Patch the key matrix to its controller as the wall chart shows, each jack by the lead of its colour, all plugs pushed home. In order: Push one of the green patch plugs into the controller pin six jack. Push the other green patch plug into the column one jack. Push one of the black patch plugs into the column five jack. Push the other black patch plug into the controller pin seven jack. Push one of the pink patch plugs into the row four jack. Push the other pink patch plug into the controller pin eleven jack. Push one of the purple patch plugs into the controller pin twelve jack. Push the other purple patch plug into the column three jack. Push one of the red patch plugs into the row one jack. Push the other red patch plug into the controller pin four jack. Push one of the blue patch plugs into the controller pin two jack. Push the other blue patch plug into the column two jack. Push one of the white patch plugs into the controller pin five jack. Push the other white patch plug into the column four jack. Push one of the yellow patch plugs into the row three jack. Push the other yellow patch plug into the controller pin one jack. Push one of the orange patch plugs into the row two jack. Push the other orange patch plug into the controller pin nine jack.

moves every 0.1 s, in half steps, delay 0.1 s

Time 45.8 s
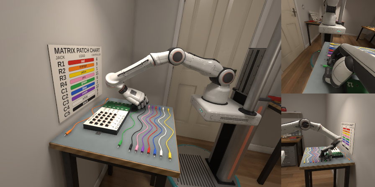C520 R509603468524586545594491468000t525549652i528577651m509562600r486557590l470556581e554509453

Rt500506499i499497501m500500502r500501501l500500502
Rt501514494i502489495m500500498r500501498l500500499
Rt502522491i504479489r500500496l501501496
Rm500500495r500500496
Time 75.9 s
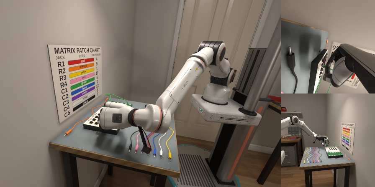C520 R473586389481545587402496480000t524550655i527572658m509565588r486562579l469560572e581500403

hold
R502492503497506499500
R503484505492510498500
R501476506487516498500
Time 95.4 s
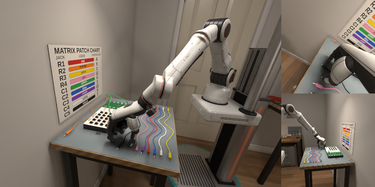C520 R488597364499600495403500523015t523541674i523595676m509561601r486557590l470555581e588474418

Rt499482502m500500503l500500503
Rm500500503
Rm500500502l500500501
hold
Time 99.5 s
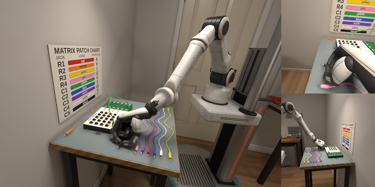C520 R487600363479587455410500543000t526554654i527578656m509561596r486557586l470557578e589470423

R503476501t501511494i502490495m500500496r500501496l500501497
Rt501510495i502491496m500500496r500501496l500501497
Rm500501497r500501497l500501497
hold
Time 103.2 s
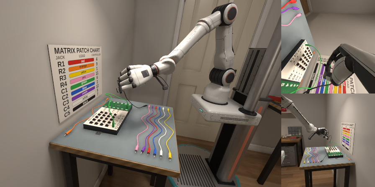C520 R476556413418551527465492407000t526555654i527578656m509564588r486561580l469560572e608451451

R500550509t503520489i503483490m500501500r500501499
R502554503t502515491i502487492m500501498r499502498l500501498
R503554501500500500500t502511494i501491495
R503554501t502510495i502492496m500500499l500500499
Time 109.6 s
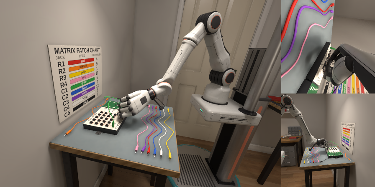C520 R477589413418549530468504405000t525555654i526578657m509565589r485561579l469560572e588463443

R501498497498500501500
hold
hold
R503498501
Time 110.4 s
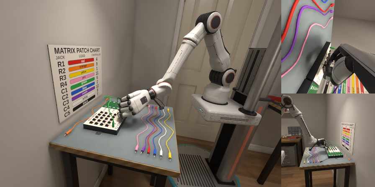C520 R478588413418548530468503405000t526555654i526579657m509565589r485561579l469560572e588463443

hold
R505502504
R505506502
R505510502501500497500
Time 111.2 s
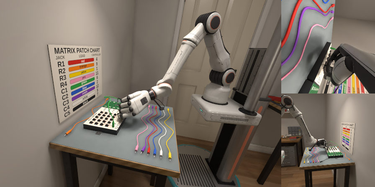C520 R478591413418549530468504405000t523555654i526579657m509565589r485561579l469560572e587464442

R508530507
R508526507
R508524507
R508524507
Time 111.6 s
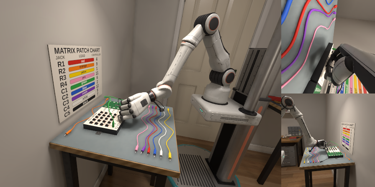C520 R479593413418549529468503405000t521555654i526580657m509565589r485561579l469560572e586465442

hold
hold
R506514506t503511494i502488493
R505504504t501500500i500499500l500500501
R502486503502500499500t500499500i500501500l500500501
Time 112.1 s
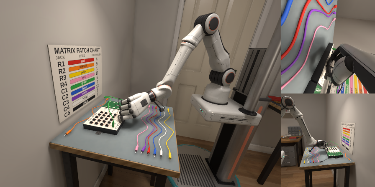C520 R479593413419550530468504405000t521555654i526580658m509565589r485561579l468560572e586465442

R504466503t500498500i500502500l501500500
R511450499t500497500i500502500l501500500
R526446493498500497500t500497500i500503500
R543446487497502490500t501491500i499508499m500498506r500497504l501497503
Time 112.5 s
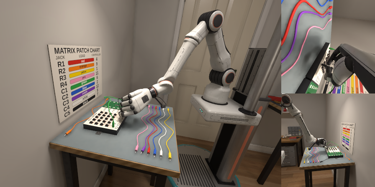C520 R483583412420552529468504405001t522552654i526583658m509564589r485561579l468559572e594459444

R558444481495502487500t501487501i498512499m500497510r501496505l500498503
R569440480493500483500t501483501i498515499m500497511r500498509l501498508
R571438483491500480500t497483509i497516507m499500509r500499505l501499505
R560434496490498483500t497485515i497516517m499501506r500500503
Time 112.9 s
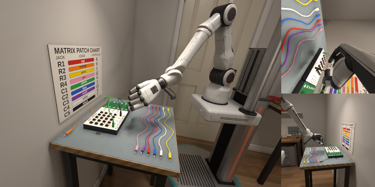C520 R496572408426561527468503405025t522534657i523600659m509561601r486558588l469556579e613449449

R546432509490496490500t499488518i498513519r500500503l501498504
R527438524489494497500t502491513m500500502r500500503l501499505
R517448534488492500500t502496507r500500503l501500502
R511454540488490500500r500500503l500501502
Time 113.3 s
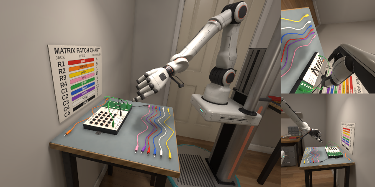C520 R504558412426566516475495403046t522520677i521613678m509562605r486558591l470555583e628445457

R508456543488490500500t501500500
R507456546486488499500t500499500
R510456554484484495500
R512456567481482490500
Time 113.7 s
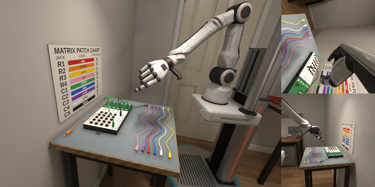C520 R505550420426567503484486402046t522520677i521613678m509562605r486558593l469556584e636444460

R512466576480478481500
R511482581482474469500
R509502582488474458500
R509518577493474454500
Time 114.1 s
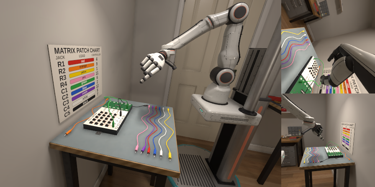C520 R510546437446581479500475403046t522520677i521613678m509562605r486558593l469556584e628445463

R507532570497472449500
R506542563505472447500
R504552557512474448500
R506556552516474450500
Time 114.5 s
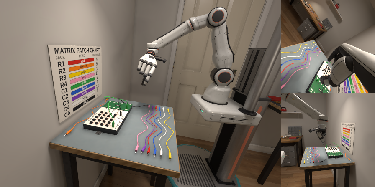C520 R513556450485596475511477403046t522520677i521613678m509562605r486558593l469556584e604452471

R506562547518474451500
R506568543524476452500
R505572538527478455500
R506576536528478457500
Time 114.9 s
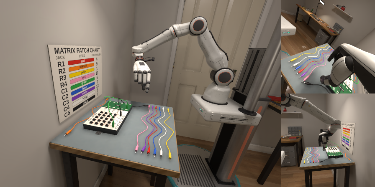C520 R516571460522597492522488403046t522520677i521613678m509562605r486558593l469556584e582467474

R507584533529480458500
R508586530530482463500
R506582524523486471500
R504572516515492482500
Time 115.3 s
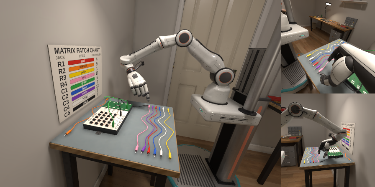C520 R518586466544589511530497405046t522520677i521613678m509562605r486558593l469556584e565486473

R505552509510496492500
R504530503
R503514501
hold
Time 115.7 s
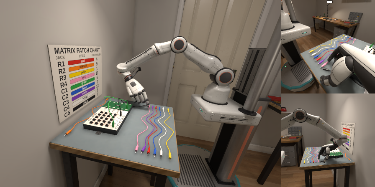C520 R518595467548586516532500405046t522520677i521613678m509562605r486558593l469556584e562492473

hold
hold
R503504501t500503496i500494490
R503508501t500509488i502489480
R503514501t501511479i502490481
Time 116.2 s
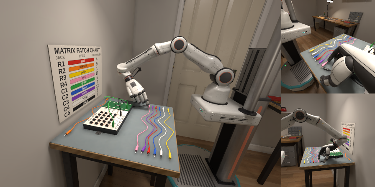C520 R518596468547587516532500405037t522525672i522605667m509562605r486558593l469556584e562492473

R503516501t500506485i502491489
R503518501t501501492i502490498
R503518501t501505497i501489500
R503518501t502511497i501495500
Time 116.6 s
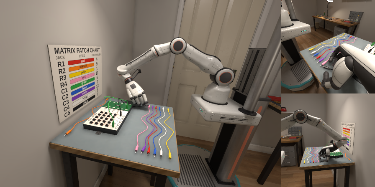C520 R518600468547587516532500405024t523532656i525592657m509562605r486558593l469556584e561495473

R501514502t501510498i500495499
R501512502t501507500
R502510499t499500500i500499500
Rt500502498i501494498m500500499r500500499l501500499
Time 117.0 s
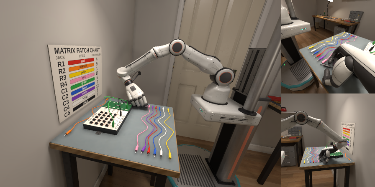C520 R518603468547587516532500405011t524542655i525589656m509562605r486558593l469556584e560496473

R502500499t501511495i503486494m500500496r500500496l501500496
Rt502520491i504478489m500500495r500500496
Rt502517494i502486493m500500495r500500496l501501496
Rt500496503i499505504m500500504r500500504l500500503
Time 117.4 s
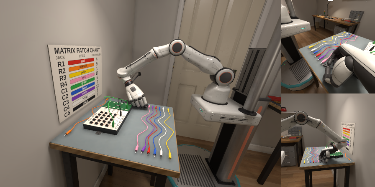C520 R518603468547587516532500405000t525550652i527577652m509562600r486557589l470556580e560496473

Rt500505499i500497501m500500503r500500502l500500502
Rt501514493i502489495m500501498r500501498l500500499
Rt502522490i504479489m500500495r500500496
Rt503521490m500500495r500500496l501501496
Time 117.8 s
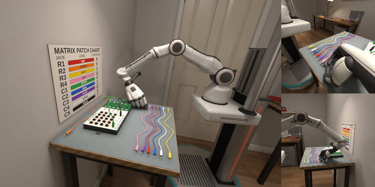C520 R518603468547587516532500405000t525551652i526578654m509562600r486558589l470556581e560496473

Rt503522490i504479489m500500496r500501496l501501497
Rt503523488i504479487m500500496r500501496l501501497
R501498502i504479487m500500496r499501496l500501497
R501494502m500500496r499501496l500501497
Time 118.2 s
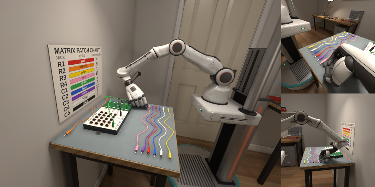C520 R518603468547587516533500405000t525551654i527577655m509562594r486558584l470558576e560496473

R503482501
R503470501m500501497r500501497l500501497
R503468501
R503472501m500502498r500502498l500501498
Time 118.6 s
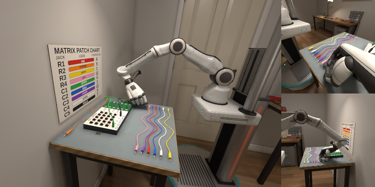C520 R518599468547587516532500405000t524551654i527576656m509563590r486559581l469559573e561493473

R503482501
hold
hold
hold
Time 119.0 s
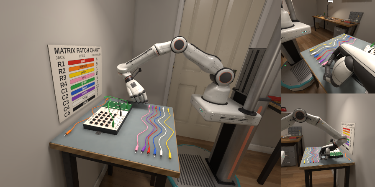C520 R518596468547587516532500405000t524551654i527576656m509564589r486561580l469560572e562492473

hold
R497492499497500504500
R493484499494504510500
R487470501487508518500
R482458501481510527500
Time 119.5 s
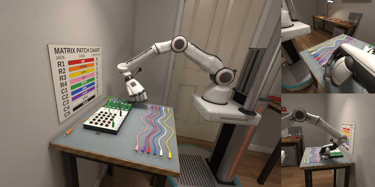C520 R517594467543589512530499405000t524551654i527576656m509564589r486561580l469560572e564488474

R475450500478512535500
R471446498477516540500
R469444499476518543500
R467446498477518545500
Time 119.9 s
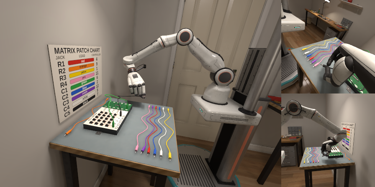C520 R509583466517598493522490403000t524551654i527576656m509564589r486561580l469560572e576474478

R466450496480520546500
R466452496481520545500
R465452494484522545500
R461452492487524546500
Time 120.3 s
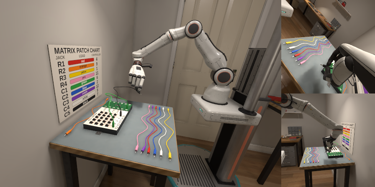C520 R499572464481596479512481403000t524551654i527576656m509564589r486561580l469560572e588463479

R458454491491524549500
R455458489495526549500
R449460487499528547500
R446462485505530545500
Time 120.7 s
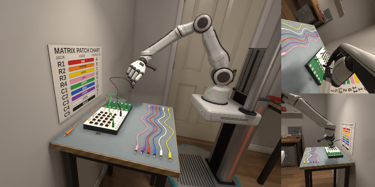C520 R487562462445581481500478402000t524551654i527576656m509564589r486561580l469560572e598456476

R439468481510534543500
R433474478513536539500
R427480476518536531500
R427488476521536525500
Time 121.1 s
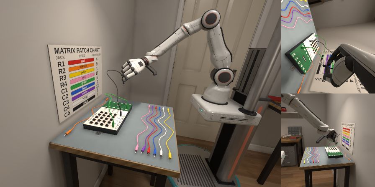C520 R471555460421562505481483403000t524551654i527576656m509564589r486561580l469560572e603453469

R432498476520534519500
R440512479518532511500
R450522480515526506500t504525487i505477486
R462536482511518503500
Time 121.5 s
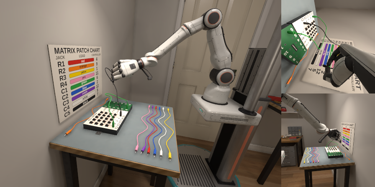C520 R456555458421551533458493410000t524551654i527576656m509564589r486561580l469560572e597455462

R480546488506510503500
R493552495t503527485i505477485
R498554497
R502554499
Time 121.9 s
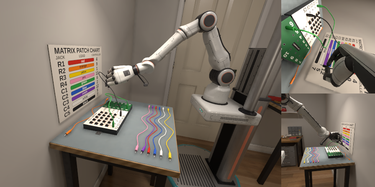C520 R452565456423549541452497412000t524551656i526576657m509564589r486561580l469560572e589460460

R502556499t504527485i505476484
R502556499
R502552499
R503544501
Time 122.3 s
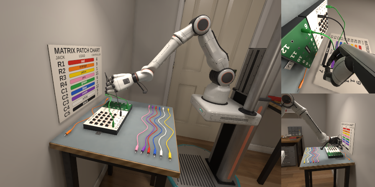C520 R452580456423548541452497412000t524552656i527576657m509564589r486561580l469560572e581466460

R503532501
R503522501
R500510500
hold
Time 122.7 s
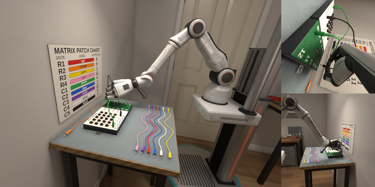C520 R451585456422548541452497412000t524552656i527576657m509564589r486561580l469560572e578469460

R503498501
hold
hold
R495498498495500496500
